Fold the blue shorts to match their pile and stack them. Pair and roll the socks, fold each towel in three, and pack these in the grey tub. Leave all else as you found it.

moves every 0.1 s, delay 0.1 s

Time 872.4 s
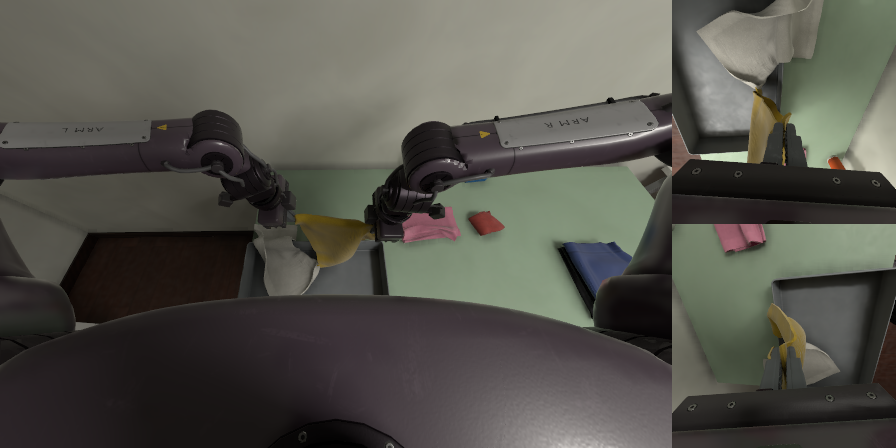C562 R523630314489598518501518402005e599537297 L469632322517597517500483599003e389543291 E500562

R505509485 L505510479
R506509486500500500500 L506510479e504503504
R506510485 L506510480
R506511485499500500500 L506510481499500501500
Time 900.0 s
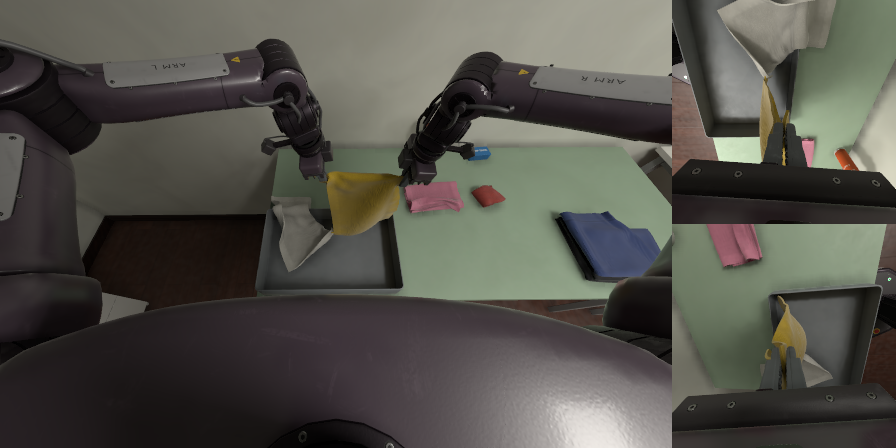C562 R544625348490599514500514401005e604534291 L490621350518598513500486599003e413538307 E500562

hold
hold
hold
hold
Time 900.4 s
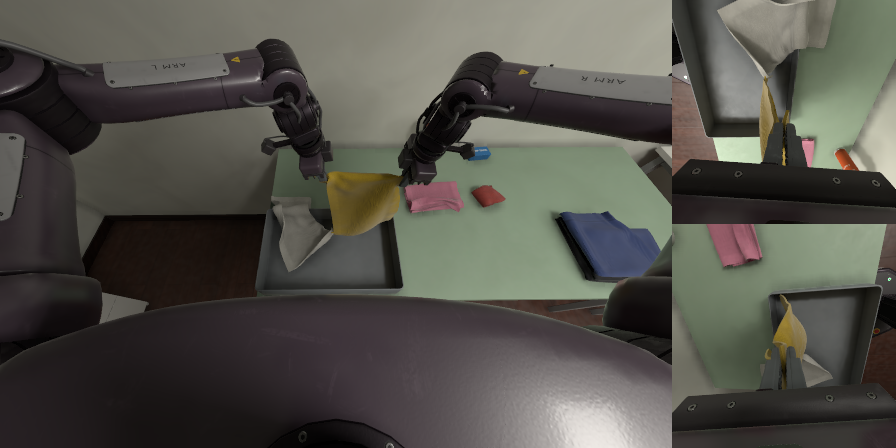C562 R544625348490599514500514401005e604534291 L490621350518598513500486599003e413538307 E500562

hold
hold
R498499493 L499500497
R497499487 L498500496
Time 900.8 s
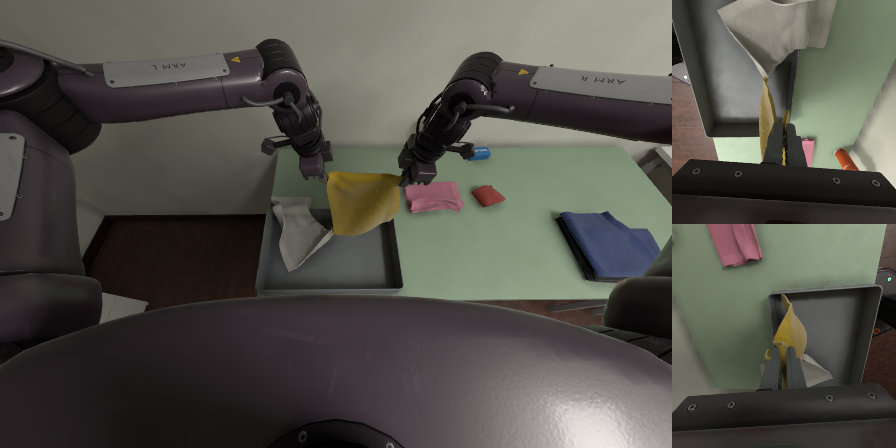C562 R544625347490599513500514401005e605535291 L490621349518598513500486599003e413538306 E500562

R495500482 L496501494
R494500479500500501500 L496502492
R495501479 L497504490
R496502481 L497505489
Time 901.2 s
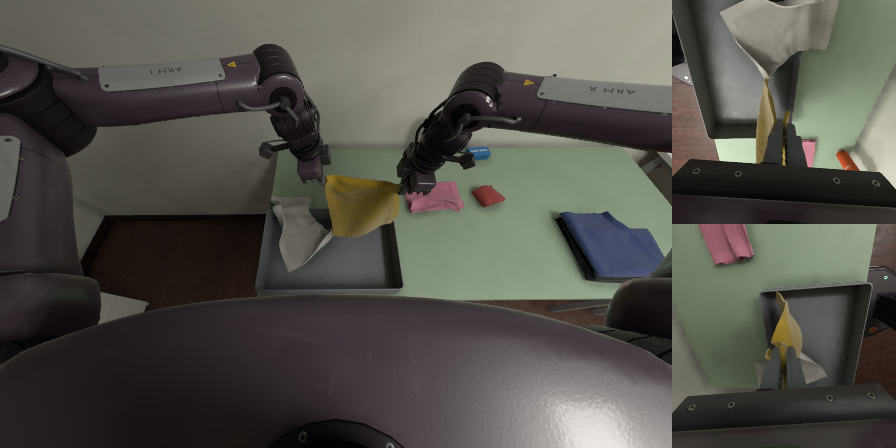C562 R542625339489599514500514401005e608535289 L489622347518597514500486599003e411539306 E500562

R497503482 L498506489
R498503484 L498507489500501500500
R499505485 L499508487
R500509486 L500510485
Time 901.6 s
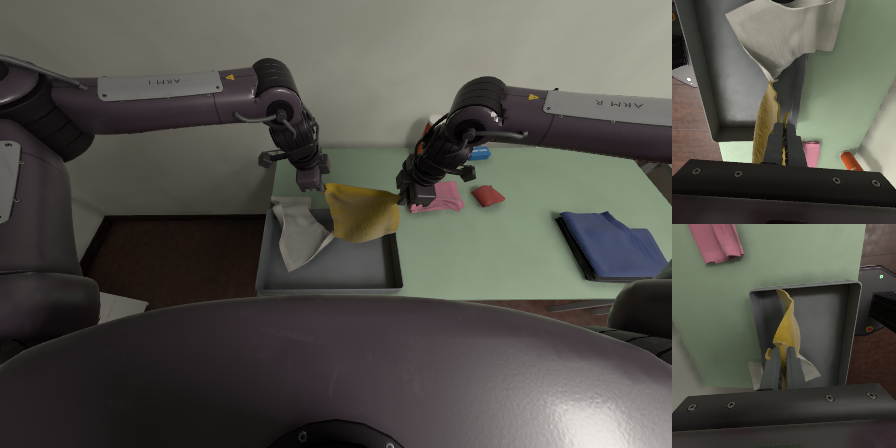C562 R542627333489599513500513401005e609537287 L488625342518598513501487599003e409541305 E500562

R501512487 L500512484
R501513489e502505499 L501513483
R501514489e502504499 L501513484
R501515488e502505499 L500513484
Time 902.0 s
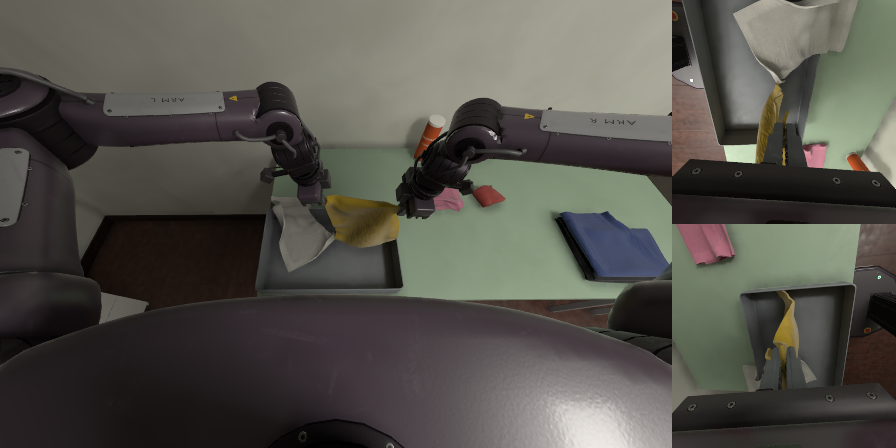C562 R542633328489599513500513401005e611539286 L489631336518598513501486599003e408544305 E500562

R501515488 L501513484
R502515488500501499500 L501512485500499501500
R502515487 L501512485
R502515488500500499500 L501513485499500501500
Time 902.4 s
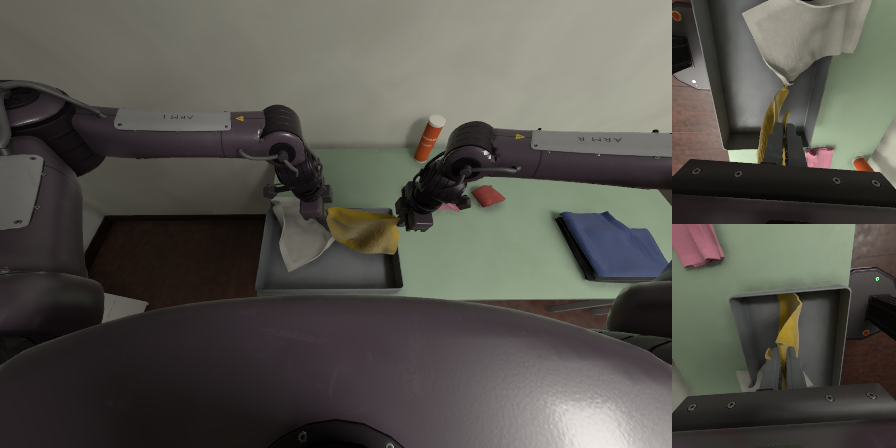C562 R543640323490599513499513401005e612542285 L489637329517598513500487599003e409547305 E500562

R502516488499500499500 L501513485e504504502
R501516488 L501513486
R501516489500500499500 L501513487500500501500
R501515489 L501514486499500501500
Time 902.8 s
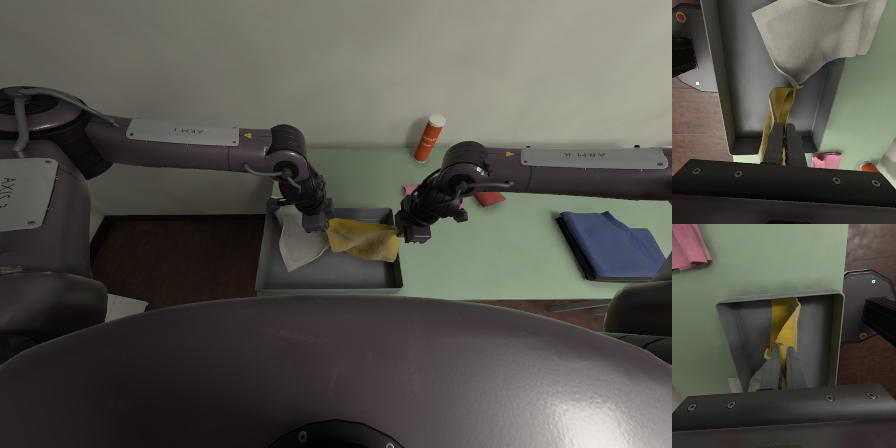C562 R544647318492599512500512401005e612545286 L490643324515598512501488599003e410550306 E500562

R501515489 L501514486
R501516489500500499500e497505504 L501514487
R501516489 L501514487500500501500
R501515490 L500513488
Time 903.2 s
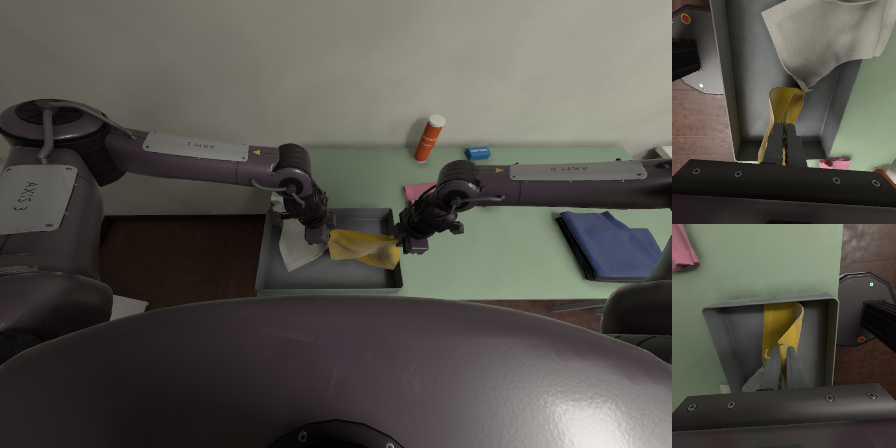C562 R545655314493599511500511401005e611548286 L491649318514598511501489599003e412554307 E500562

R501512491499500500500 L500511491
R500508494 L500507494
R499504497 L499503496
hold
